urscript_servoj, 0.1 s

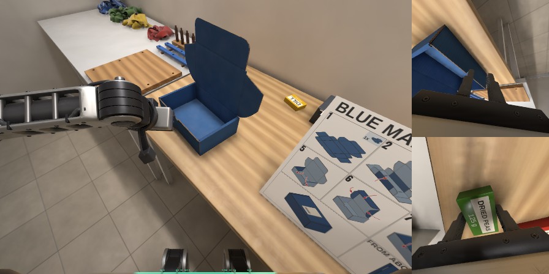R joints 25 95 -57 104 76 -66 132, 280 -528 19, -9 -19 -98, 90 -43 0, 63. L joints 71 45 -84 128 43 -87 80, 430 129 123, 53 -2 -85, 5 100 0, 28. Torso joints 409. Base. Head 0 52. Camera 115 0 475, 62 0 -79, 0 -100 0
servoj([0.4367, 1.6596, -0.9922, 1.8232, 1.3261, -1.1508, 2.3102]) # right
rq_move(108) # right
servoj([1.2392, 0.7784, -1.4600, 2.2416, 0.7581, -1.5227, 1.3978]) # left
rq_move(190) # left
set_torso([0.409])
set_base([0.000, 0.000, 0.0000])
set_head([-0.0003, 0.9053])

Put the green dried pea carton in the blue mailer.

rq_move(115) # right
set_base([0.000, 0.000, 0.0001])
